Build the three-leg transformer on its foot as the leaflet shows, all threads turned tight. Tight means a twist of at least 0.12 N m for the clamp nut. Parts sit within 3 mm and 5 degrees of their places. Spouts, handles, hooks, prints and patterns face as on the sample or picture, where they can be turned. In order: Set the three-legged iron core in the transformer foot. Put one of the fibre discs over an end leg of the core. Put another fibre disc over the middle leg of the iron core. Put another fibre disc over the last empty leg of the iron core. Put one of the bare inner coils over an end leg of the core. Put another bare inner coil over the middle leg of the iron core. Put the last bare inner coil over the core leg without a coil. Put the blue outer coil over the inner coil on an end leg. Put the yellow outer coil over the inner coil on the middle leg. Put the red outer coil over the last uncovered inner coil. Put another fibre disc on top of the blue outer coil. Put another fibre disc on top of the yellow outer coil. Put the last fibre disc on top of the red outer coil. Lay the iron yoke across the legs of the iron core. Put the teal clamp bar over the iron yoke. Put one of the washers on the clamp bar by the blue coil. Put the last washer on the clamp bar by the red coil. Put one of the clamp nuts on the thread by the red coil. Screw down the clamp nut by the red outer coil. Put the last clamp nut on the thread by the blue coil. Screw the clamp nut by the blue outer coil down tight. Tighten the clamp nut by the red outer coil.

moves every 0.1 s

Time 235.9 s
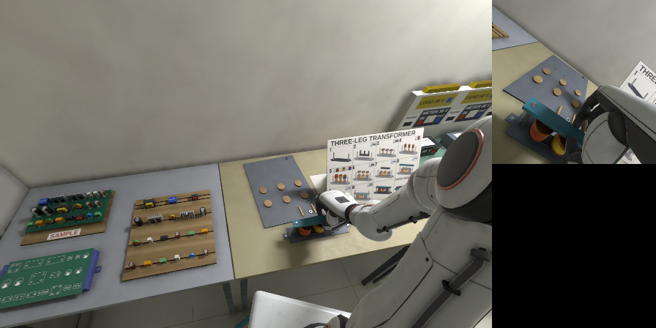C547 R573692359499600505482494598010t525543654i525587656m509564590r485560580l469559573e563537283

R500503499
hold
hold
R500499500
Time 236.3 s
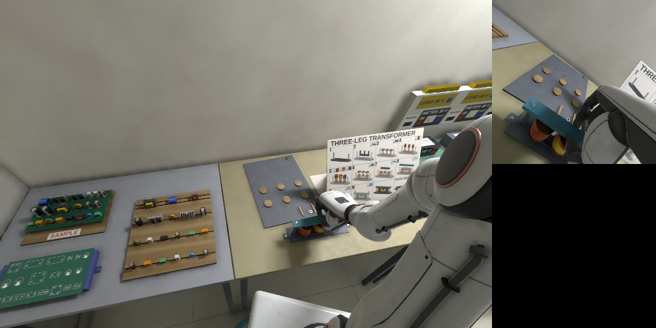C547 R573692359499600505482494598010t525544654i525587656m509564590r485560580l469559573e564537284

hold
hold
R500499499
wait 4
Rm500500499r500501499
Rt501507497i501493497
Rt500499500i500499500m500500501r501500500l499500500
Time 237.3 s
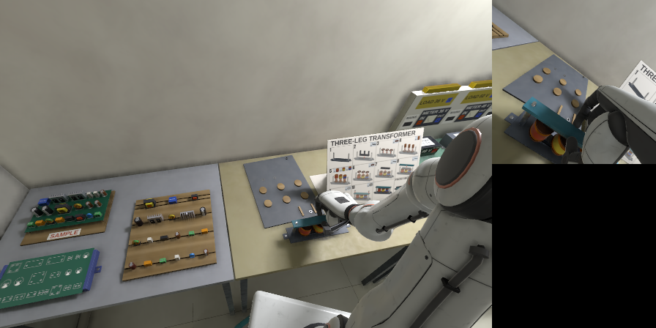C547 R573692359499600505482494598010t525543654i525587656m509564589r486561580l469559572e564537283

Ri500501500m500500501
Rt500498500i500502500
Rt500498500i500502500
Rt500497500i500503500r499500500l501500500
Rt499493500i499509499m500499506r499497504l502498505
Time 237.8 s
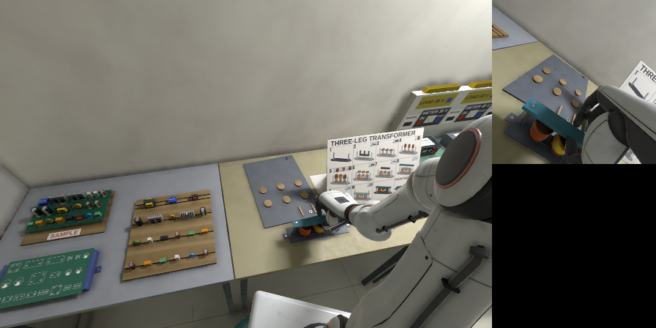C547 R573692359499600505482494598015t525540654i525590657m509564590r486560580l468559573e564537283

Rt499495500i499508499m500498510r499497509l501499505
Rt499498500i499505500m500498511r500499507l501499506
Rm500500508r500500504l500499502
Rm500500505r500500503l501497505
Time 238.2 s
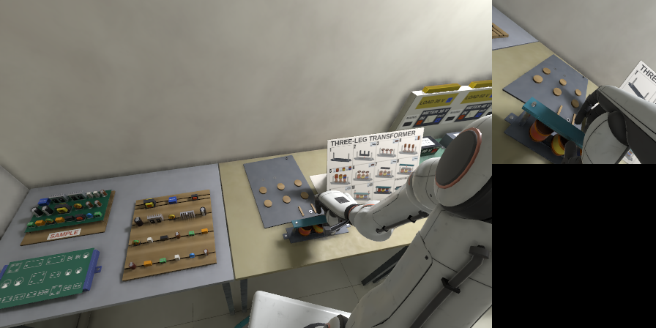C547 R573692359499600505482494598022t524536654i524597656m509561602r486558588l469558579e564537283

Rr500500503
Rm500500502r500500503l501498504
Rr500500503l501500503
Rr500500503
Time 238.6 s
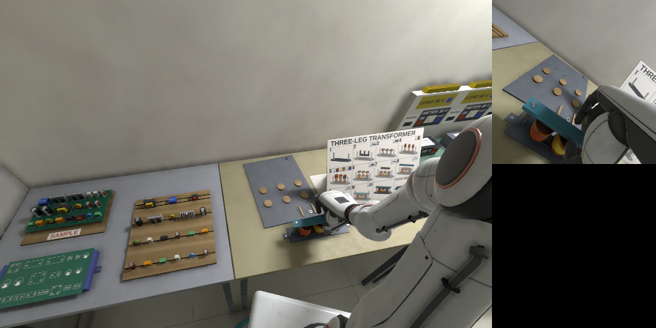C547 R573692359499600505482494598022t524536654i524597657m509562605r486557592l470555584e564537283

R500495500r500500502
R500487500
R494485509500499500500
R486488522500497500500t500501500i500499500
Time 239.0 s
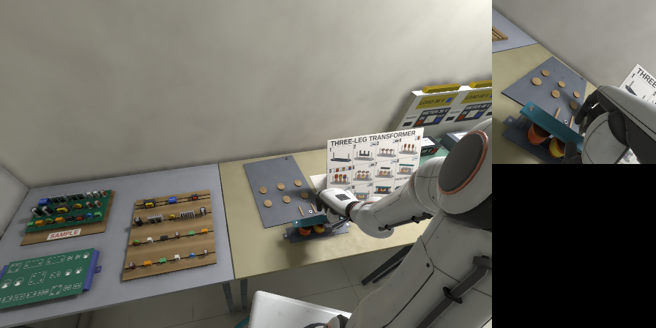C547 R572688361499600506481494598022t524536654i524597657m509562605r486557594l470555585e561536281

R479494535500494500500t501505500i501495500
R473499543500492500500
R470503545500491500500i501495500
R468505545500491501500t500502500i500495500
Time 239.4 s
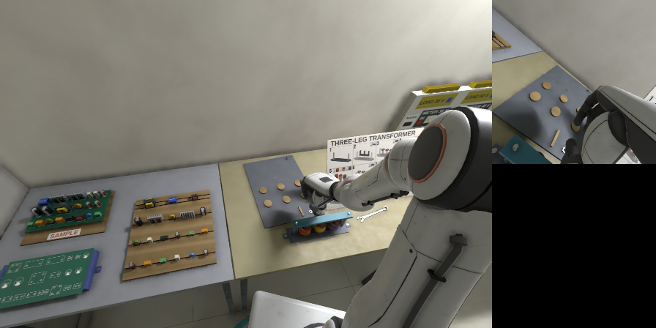C547 R561688378499600504470496595015t524541655i525592657m509562605r486557594l470555585e559539290

R467506544501492501500i500495500
R466507543501492501500t500502500
R465508542501491500500t500503500
R465508542501491500500t500504500
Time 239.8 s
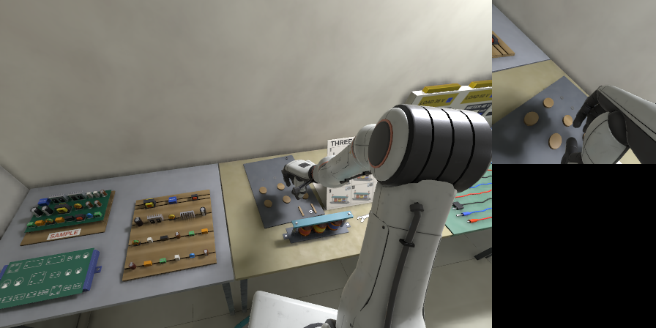C547 R546692396498600503458497591011t524543655i525588657m509562605r486557594l470555585e556547303

R465508541501492501500t500501499i500497499l500500499
R464509540501492501500t500504498i501494497m500500496r500500497l500501497
R464511539502492501500t500500499i500499500m499500500r500499500l501500500
R464513538502492501500t500501501i500502501m500500501r500500501l500500501
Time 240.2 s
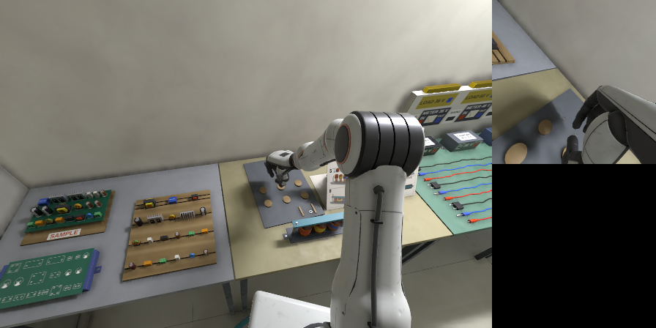C547 R531696413498600502447498585005t525546653i526584655m509562603r486557592l470556583e550558316

R470513531501493501500r500500502
R480513521501495501500t500500501
R490509510502497501500
R497503503l501500500
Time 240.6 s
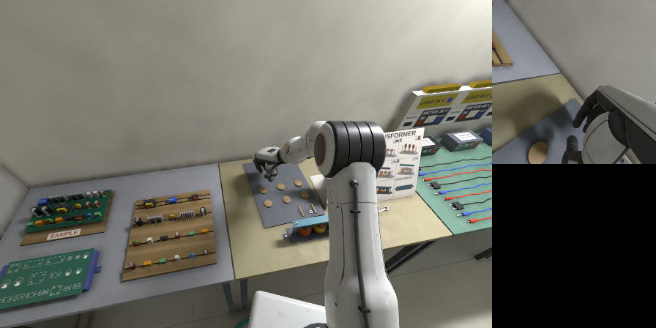C547 R521702423498600501440498580007t525546655i525588657m509562605r486557594l469555585e547567324

R500499500
hold
hold
hold
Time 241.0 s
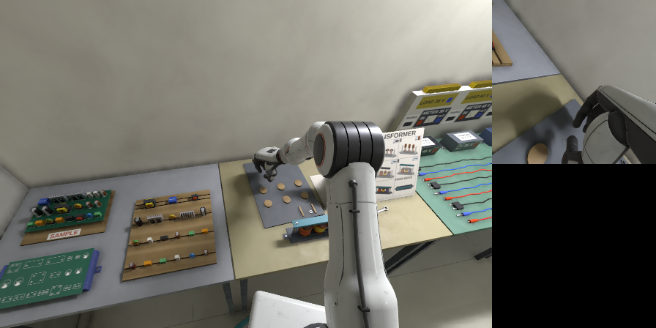C547 R521703423497600502440497580008t525546655i525588657m509562605r486557594l470555585e547567324

hold
R502498499
hold
hold
R501500499
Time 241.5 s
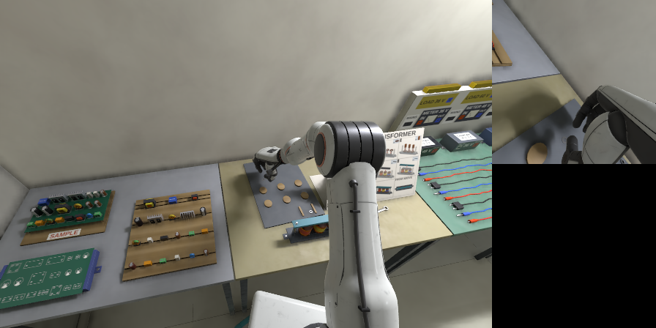C547 R521702423497600502440496580008t525546655i525588657m509562605r486557594l470555585e547567324

R501506499
R501513499
R500517499
R500518499
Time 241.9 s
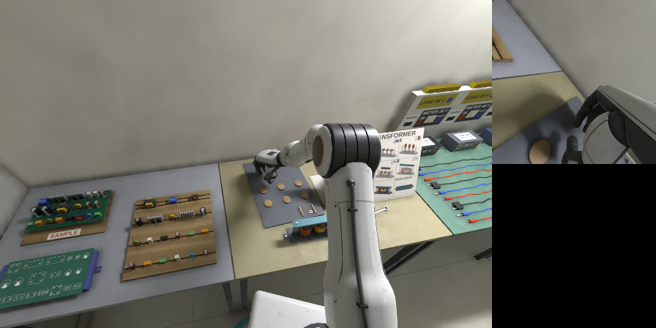C547 R521707423497600502440497580008t525546655i525588657m509562605r486557594l470555585e547570326

R501514499
R501509499
R501503499
hold
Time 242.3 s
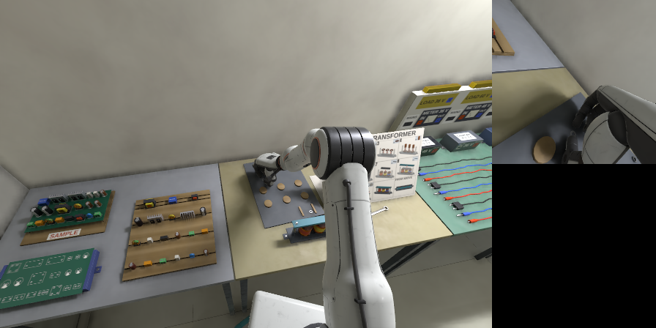C547 R521712423497600502440496580008t525546655i525588657m509562605r486557594l470555585e547573328

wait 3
R500500499i499500500
hold
hold
R501500499
hold
hold
Rt500505500i501495500
hold
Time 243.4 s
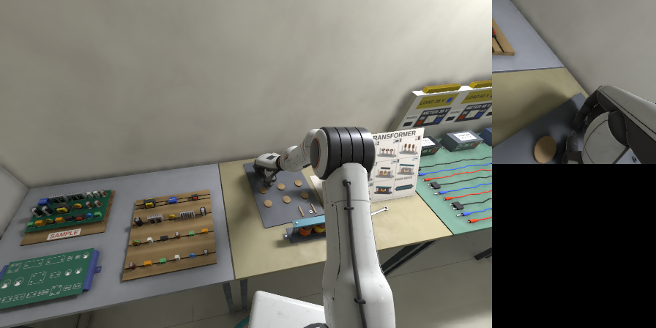C547 R521712423497600503440496580006t525547654i525587656m509562605r486557594l470555585e547573328

hold
Rt500503500i500495500
hold
Rt500502500i500496500
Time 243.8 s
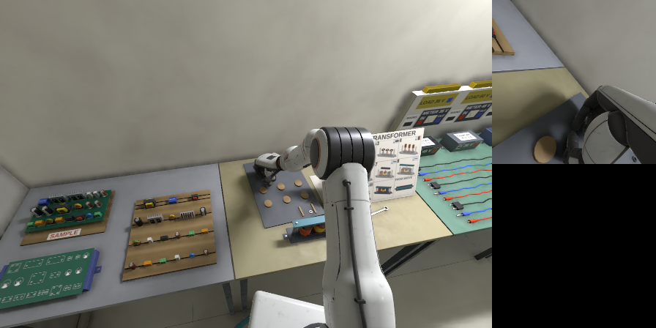C547 R521712423497600503440496580000t525551655i526581656m509561605r486557594l470555585e547573328

Rt500499500i500499500
Rt500501499i500498499m500500498r500500497l500500498
Rt500502498i500497498m500499495r500500496l501500496
Rt500504499r500500496
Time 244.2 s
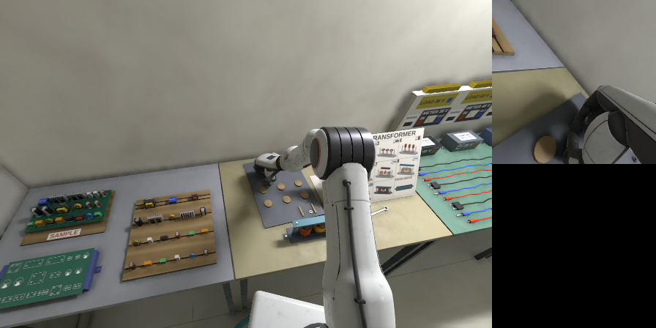C547 R521712423497600503440496580000t524551654i526580656m509561603r486557591l470556583e547573328

Rm500500495r500500496l501501496
R500500499i500498500m500500495r500500496l501501496
Rr500500496
R501494498i500498500m500500496r500501496l500501497
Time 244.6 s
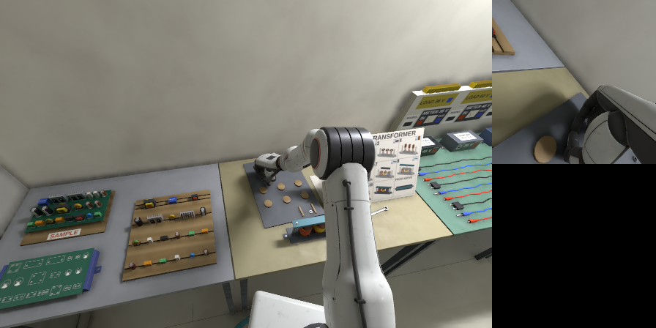C547 R521712423497600503440496580000t524554654i526577655m509561597r486557587l471557578e547573328

R504486495t500502499i500498500m500501496r500501496l500501497
R510476489500501500500i500498500
R519470480t500502499m500501498r499502498l500501498
R521474479t500503501i500498502m499500512r499499511l500498509
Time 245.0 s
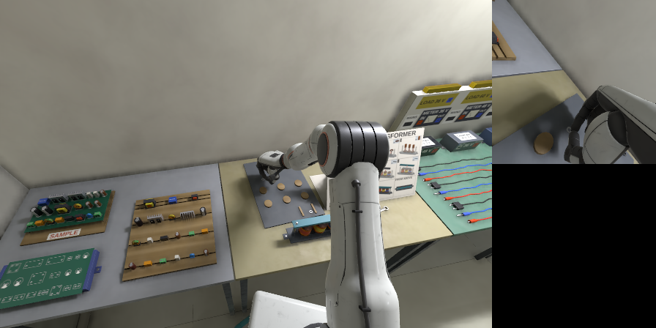C547 R526704419498600503441496581000t524555653i527575655m509562593r486558583l470558575e549565322

R512488487m499500513l500498510
Rt500503501r500499509
R499501499499500500500t500501500i500498499m500501503
Rt500502499i500497498m500500498r500501497l501500498
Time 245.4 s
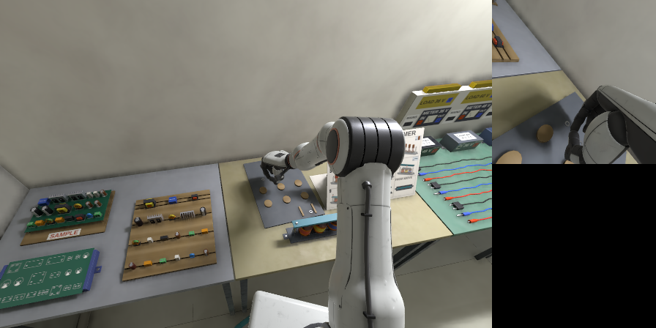C547 R528701416497600503441496581000t524557655i526575657m509562605r486557594l469556585e551562320

Rm500500496r500500496l501501496
Rr500500497l501500497
R499495501t500500499i500500499
R497491504t500495500i499506500m500500501r500500501l500499502
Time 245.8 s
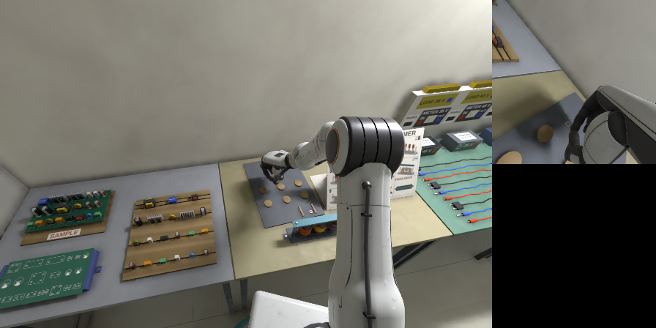C547 R528701416497600502441496581000t524557655i527574657m509562601r486557590l470556581e550562320

R491492510t500490501i498512500m500500503r500500503
R484499517t500490500i498512500l500500503
R484505517i499508500m500500503r500500502
R488509511
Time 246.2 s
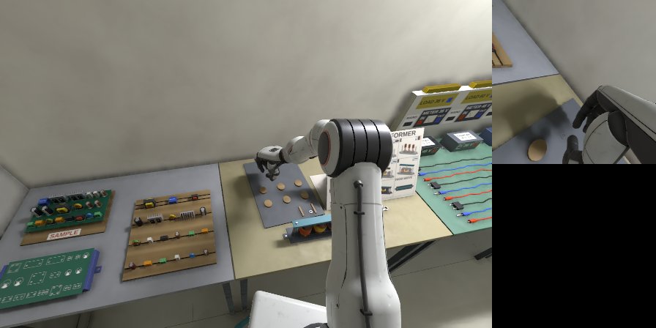C547 R522700422497600502441497581007t524546655i525587656m509562604r486557593l470556584e548565323

R494506504
R498502501
hold
hold
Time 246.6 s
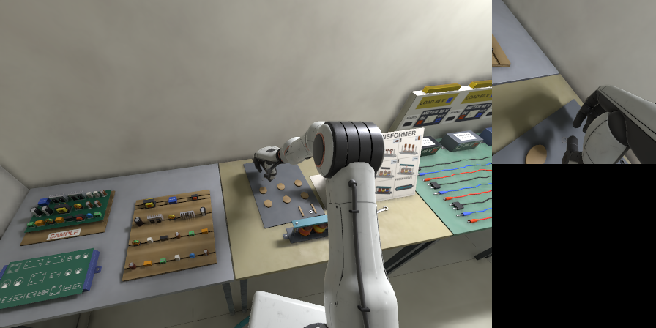C547 R520702424497600502441497581008t524546654i525588656m509562605r486557593l470556585e547567324

R501505499
R501513499500499500500
R501519498
R501519499
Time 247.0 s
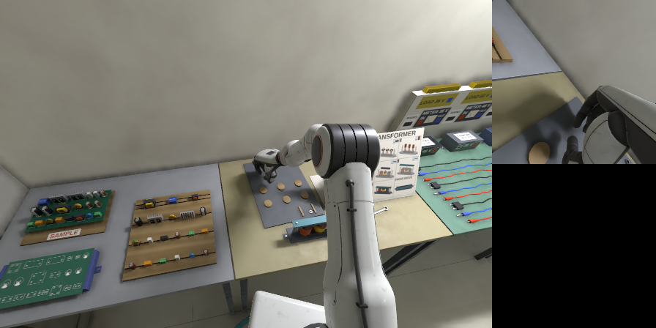C547 R521707424498600502440497580008t524546654i525588656m509562605r486557593l470556585e547571326

R500514499
R500509499
hold
R501500499
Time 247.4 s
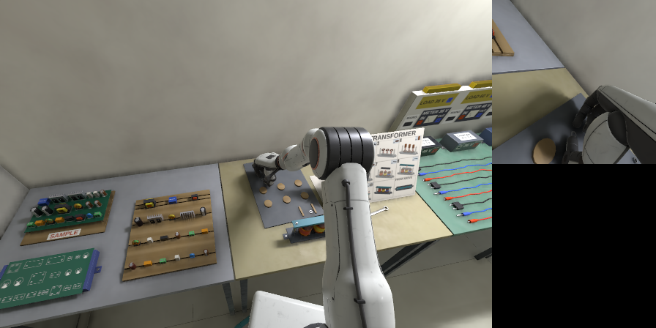C547 R520712424497600502440497580008t524546654i525588656m509562605r486557593l470556585e547574328

hold
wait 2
R501500499
hold
R500500499
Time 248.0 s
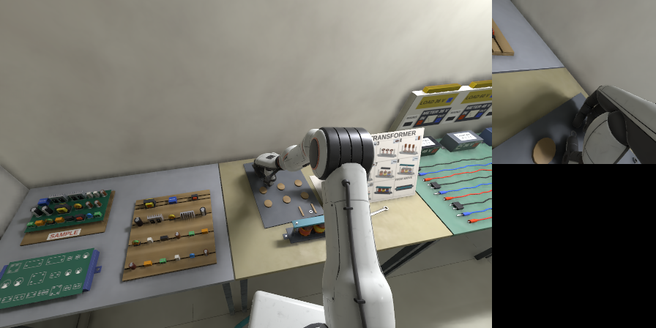C547 R521712424497600502440497580008t524546654i525588656m509562605r486557593l470556585e547574328

R500500499
hold
Rt501500500
hold
Rt501500501i500500501
Rt500505501i500496501
hold
Ri501495500
Rt500503500i501495500
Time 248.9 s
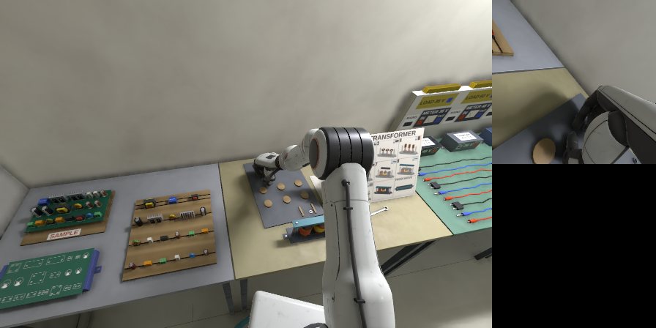C547 R520712424497600502440497580002t524550655i525584657m509562605r486557593l470556585e547574328

Rt500503500i501495500
Ri500495500
Rt500504500i500495500
Rt500501499i500498499m500500499
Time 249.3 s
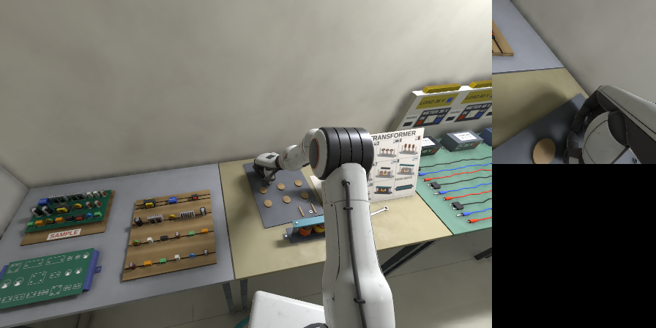C547 R520712424497600502440497580000t524551656i526580657m509562605r486557593l470556585e547574328

Rt501503497i501497497m500500496r500501496l501500496
Rm500499495r500500496
R501499498t501505498i501495498m500500495r500500496l501501496
Rm500500495r500500496l501501496
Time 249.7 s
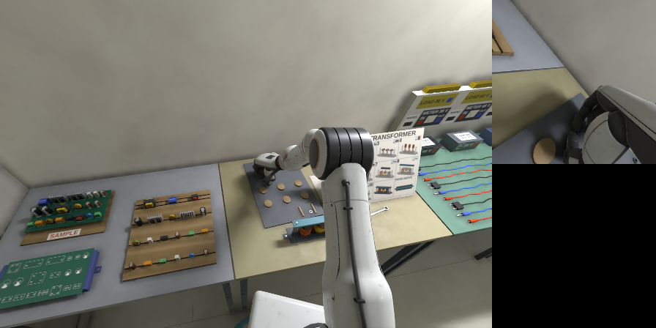C547 R520712424497600502440497580000t525551654i526580656m509561600r486557590l470556581e547574328

R501499499
Rt500504499i500496499m500500496r500501496l500501497
Rm500501497l500501498
R501499499t500504498m500501497r499502498l500501498
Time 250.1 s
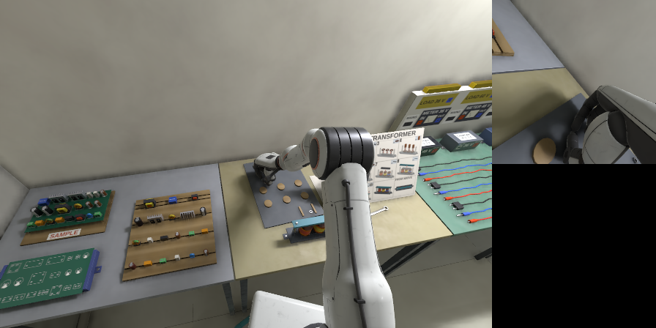C547 R521712424497600502440497580000t525551655i526580657m509562595r486558585l470557577e547574328

R501498499t500505498i501496498r499502498
R501495499m500501498r499502498l500500498
R500492499r500501498
R500489499m500500498r500501498l500500499
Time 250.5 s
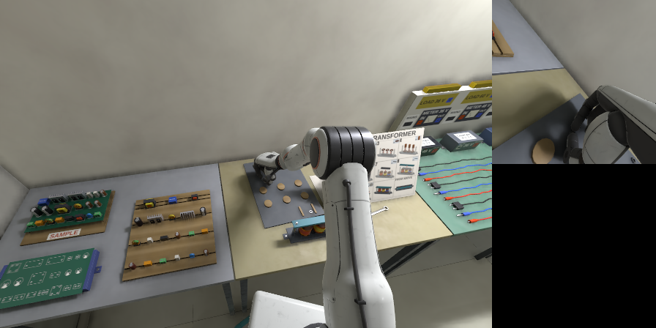C547 R521711424497600502440497580000t524551655i526580657m509563593r486560583l469558575e547572327

R501487499
R505479495
R512468487500501500500
R521463478
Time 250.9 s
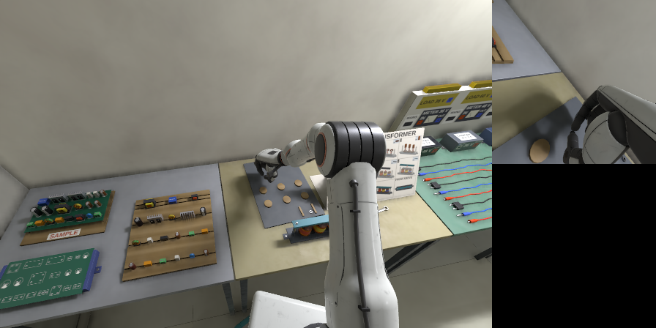C547 R523702421498600503441496581000t524551655i526580657m509563592r486560582l469558574e548565322

R530468471500502500500
R535476466
R538480465499501500500
R539484465498501500500
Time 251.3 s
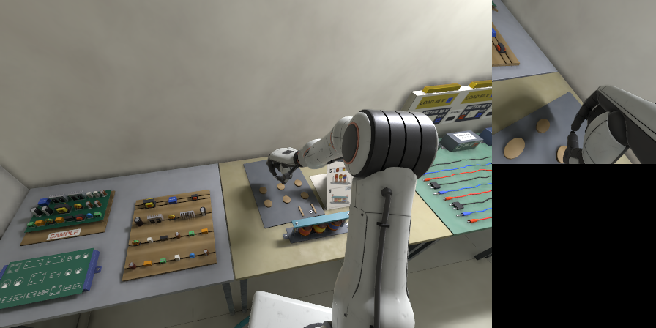C547 R537690409498600504443495582000t524551655i526580657m509563592r486560582l469558574e554553311

R540486465498501500500
R541488464499501500500
R542488465499501500500
R542490466498501500500
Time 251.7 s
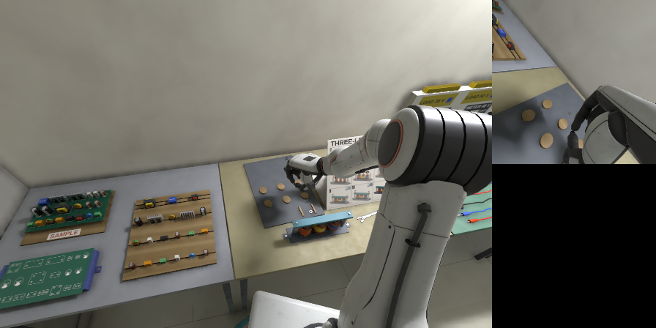C547 R554684395497600504444495583000t524551655i526580657m509563592r486560582l469558574e560545300

R542490466498502500500
R543491466
R544491467
R544492468498501500500
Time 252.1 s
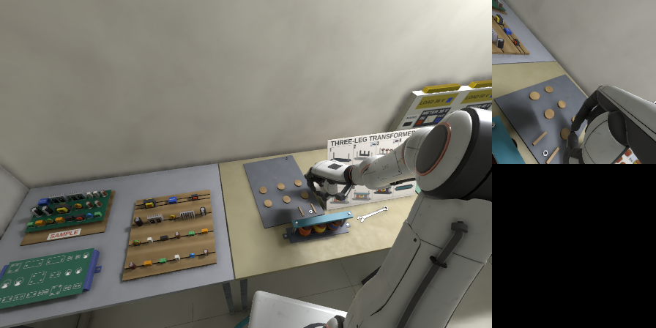C547 R572680381497600504446495584000t524551655i526580657m509563592r486560582l469558574e566541291

R544493468498502500500
R544493469
R544494470499501499500t500502499i500498499
R538496475t500500501i500500502m499499514r500497512l501497510
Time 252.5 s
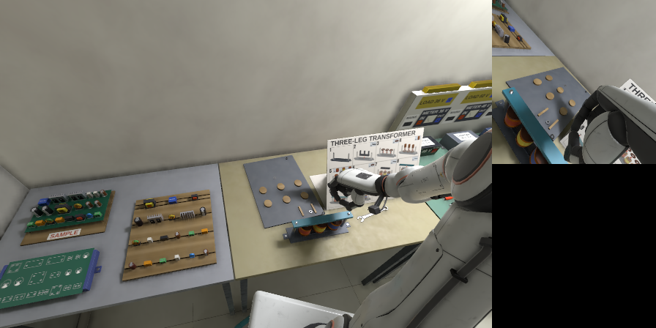C547 R591677368497600504448495585000t525556653i527576655m509563592r486560582l469558574e571540284

R521499486t500503501i500498502
hold
Rt500499500i500499500
Rt500502499i500497498m500500499r500500499l501501499
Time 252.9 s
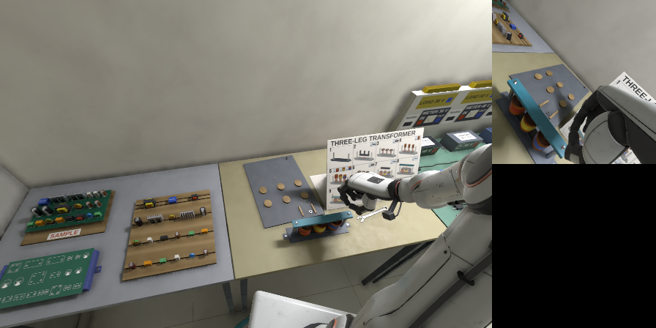C547 R596677365497600503448496585000t524557655i527576658m509561605r486557594l469555584e573540283

R500499499500500500500i500496498m500500497r500500497l501501498
R500494499t500501499i500499499
R499486499t500495500i499506500m500501500r500500499l501500500
R493483504500503500500t500490500i499512500m500500503r500500502l500500502
